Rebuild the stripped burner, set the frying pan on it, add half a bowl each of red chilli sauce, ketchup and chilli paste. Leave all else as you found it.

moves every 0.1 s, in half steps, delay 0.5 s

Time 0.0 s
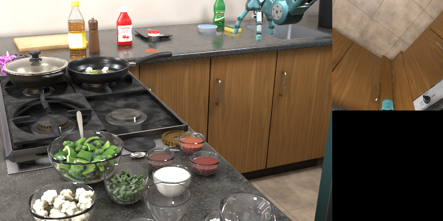C522 R593598708500600500412500453148t500416653i573542653m427542653e606566646

hold
R493508488506500504500
R483520468515502511500
R467536440526504522500
R455548415534504530500
R451552399534506536500
R454550391527510541500
R458544390517514543500
R460540391506516543500
R464536389498518542500
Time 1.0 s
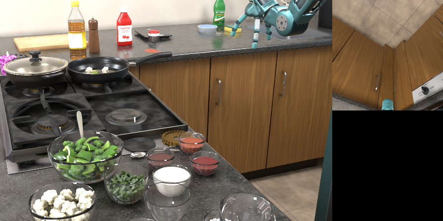C522 R588604700489598514411496454148t500416653i573542653m427542653e609574637

R467532386491522542500
R470528383484522541500
R472524382478522537500
R475522380472522533500
R477520380467524531500
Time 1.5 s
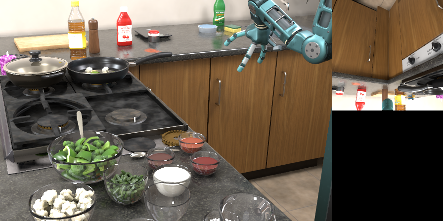C522 R575616672458584534412472462148t500416653i573542653m427542653e624588605

R480518381463522526500
R484514379461522520500
R487512378458520513500
R491510376456518509500
R495508377458516504500
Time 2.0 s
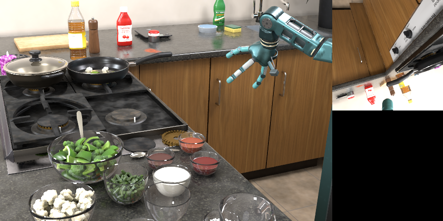C522 R568622640439573532421439488148t500416653i573542653m427542653e642589590

R499504375458516498500
R506500375458514493500
R508498376461512490500
R513496378464510485500
R520492378467506481500
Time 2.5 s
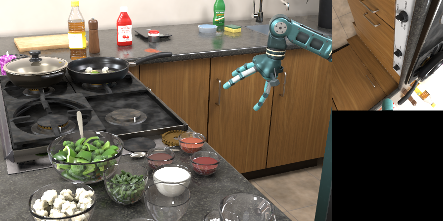C522 R565625608434573519432432527148t500416653i573542653m427542653e653587591

R524490378470504480500
R527486379473502476500
R532484381479502474500
R536482382482500473500
R539480383486498471500
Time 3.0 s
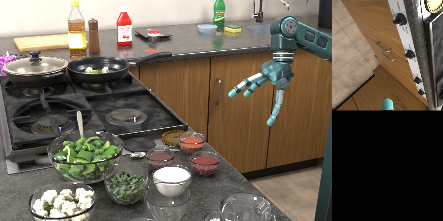C522 R568625575443582502432452556148t500416653i573542653m427542653e652588598

R542476384491496471500
R544474385496494469500
R547472386501494470500
R541472399502494473500
R531476423503496480500
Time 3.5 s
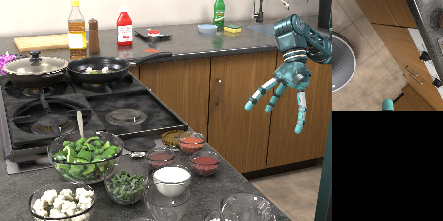C522 R578621543462592486426479564148t500416653i573542653m427542653e639589598

R518486454501498487500
R507494480
hold
hold
hold
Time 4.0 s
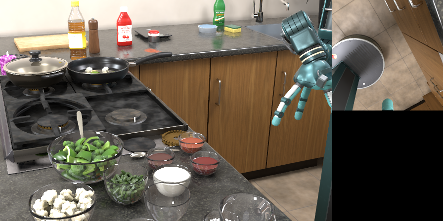C522 R591615516487598485421498562148t500416653i573542653m427542653e624588582

hold
hold
R497500499
hold
hold
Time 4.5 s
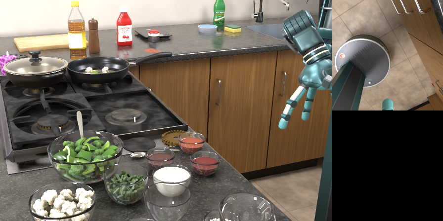C522 R593613512491599486421501561148t500416653i573542653m427542653e621587577

hold
B500500498
B502500494
B503500487
B505500480
B506500473
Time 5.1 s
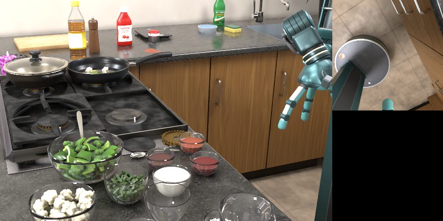C522 R593613512491598485421501561148t500416653i573542653m427542653e621587577

R498500501 B508500467
B509500461
B511500456
R498500501 B512499450
B513499444
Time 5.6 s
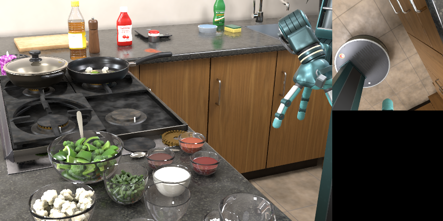C522 R589613513490598486423501564148t500416653i573542653m427542653e619587578

B515499440
B516499436
B517499431
B517499427
R501500502 B518499424
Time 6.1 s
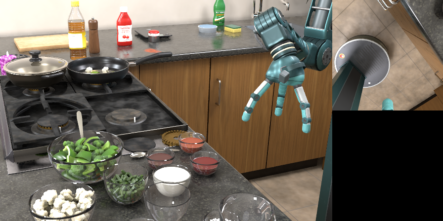C522 R571613521488598487433501574148t500416653i573542653m427542653e610587581

B519498421
B520498418
B521498416
B521498415
B521498414
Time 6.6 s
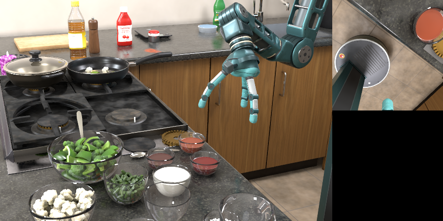C522 R546614540485598491453501588148t500416653i573542653m427542653e598587589

B521498414
R501498502 B521498414
B521498414
B520498415
B520498416
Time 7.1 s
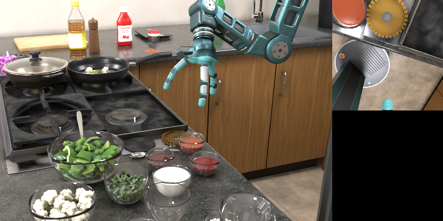C522 R521614572483598496482501598148t500416653i573542653m427542653e586587602

B520498418
R502500499 B520498421
B519498423
B518498426
B516498431
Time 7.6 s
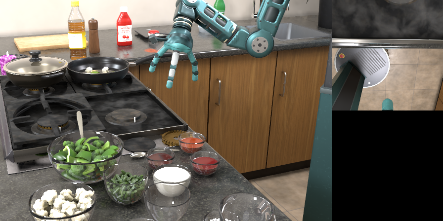C522 R507613611483598501514501599148t500416653i573542653m427542653e578587619

B515498435
B515498439
B514499444
B512499449
B511499454
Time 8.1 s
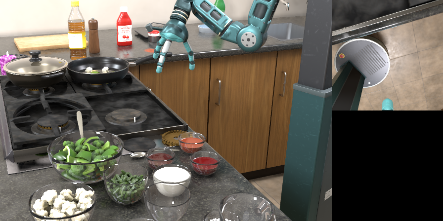C522 R506614650484598506542501591148t500416653i573542653m427542653e576587637

R499500498 B510499459
B508499465
B506499471
B505499477
R499498498 B504499484
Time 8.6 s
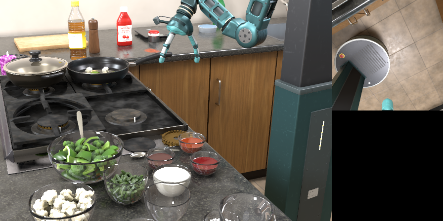C522 R512614678485598509561502579148t500416653i573542653m427542653e578587650

B502499491
R499500498 B503499496
B513499499
B529499501
B543499506
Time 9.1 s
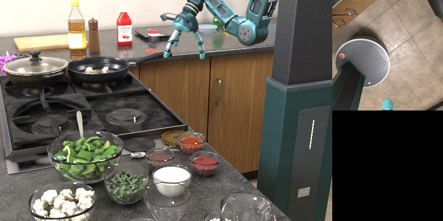C522 R519614692487598511570502571148t500416653i573542653m427542653e580587656

B549500509
B546500509
B534500508
B517500507
B504500509
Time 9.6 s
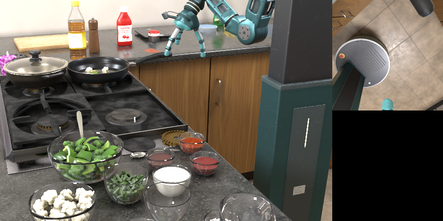C522 R519613698487598512572501569148t500416653i573542653m427542653e579587663

B499500509
B499500512
B501500518
B503500526
R496502506 B504500533
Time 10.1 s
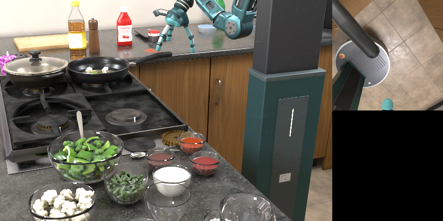C522 R510614720487599510572502570148t500416653i573542653m427542653e572587681

B504500540
B505500546
B505500552
R500500500500498500500 B505500557
B506501562
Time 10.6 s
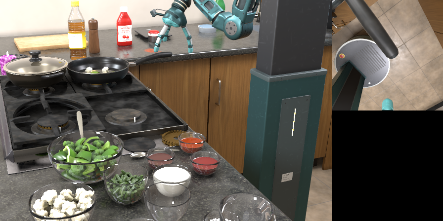C522 R507614713486598511567501574148t500416653i573542653m427542653e570587680

B507501566
R499500498 B507501571
R499500496 B507501575
B508501578
B508501581
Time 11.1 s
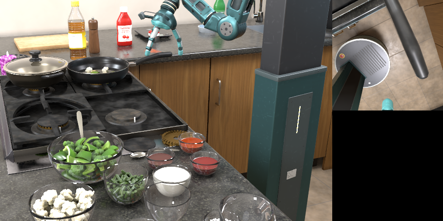C522 R496613698485598508553501585148t500416653i573542653m427542653e563587677

B508501584
B508501586
B508501587
B509501588
B509501589
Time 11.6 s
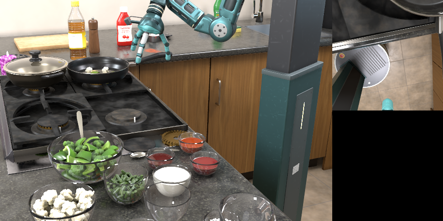C522 R483613674483598504529501596148t500416653i573542653m427542653e554587671

B509501589
B508501589
B508501587
B508501586
B508501583
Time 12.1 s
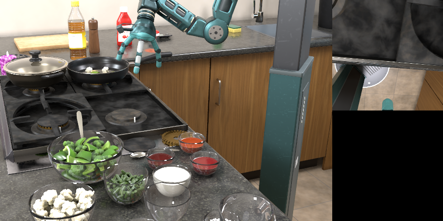C522 R478613642483598498498501600148t500416653i573542653m427542653e547587662

B508501581
B507501578
B507501575
B507501571
B506501566
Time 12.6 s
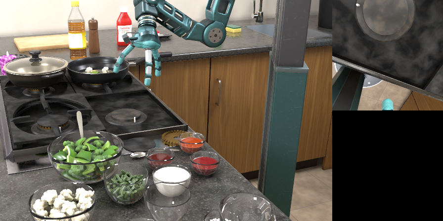C522 R483613610484598493467501594148t500416653i573542653m427542653e542587649

B505501561
B505501556
R501500502 B505501552
B505500546
R498500501 B504500540
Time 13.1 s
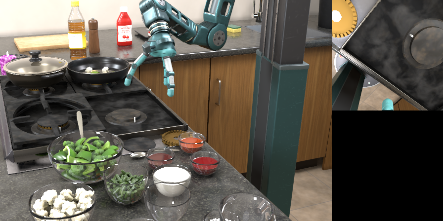C522 R496613583487598489441501581148t500416653i573542653m427542653e541587638

B503500534
B502500528
B502500522
B502500515
R499500503500502500500 B501500509
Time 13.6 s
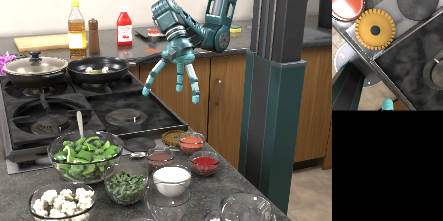C522 R510614567489598486426501567148t500416653i573542653m427542653e543587630

hold
hold
hold
R496528500502508495500
R488558498508514488500
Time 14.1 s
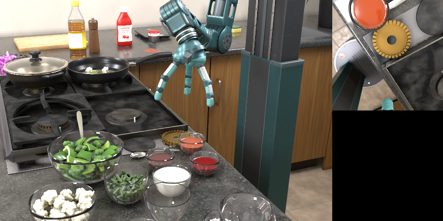C522 R517613560491598485420501560148t500416653i573542653m427542653e544587626

R485570500518506486500
R486562502523494488500
R493538503517494493500
R498514501
hold
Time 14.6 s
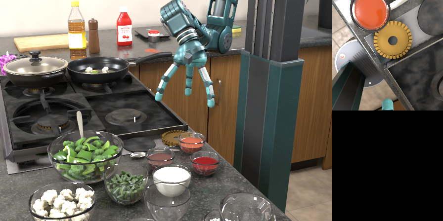C522 R517615560492599486422502562148t500416653i573542653m427542653e544587626

R501498502500500500500
R501498502
R503502501
R506510504500498500500
R512518508
